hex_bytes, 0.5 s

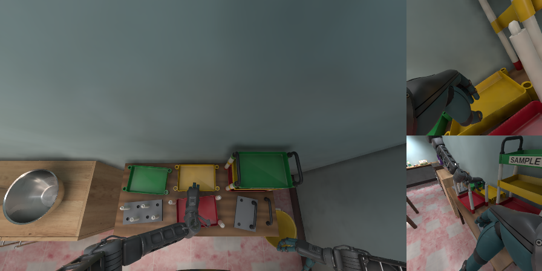R 381 863 -238, -36 79 -50, -71 11 69, 96, tips 15 -12 123, 21 106 124, 4 106 125, -13 107 122. L -40 992 50, 0 94 34, 0 34 -94, 24, tips 15 -27 124, 24 -66 125, 7 -66 125, -10 -41 66. Base. Head 0 69. Camera 1078, 0 93 36, 100 0 0

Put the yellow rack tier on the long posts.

80080080080080080000080080080080080080080080080080080080080380081681F803801BFB800800800800800800800800800800800800800800800800800
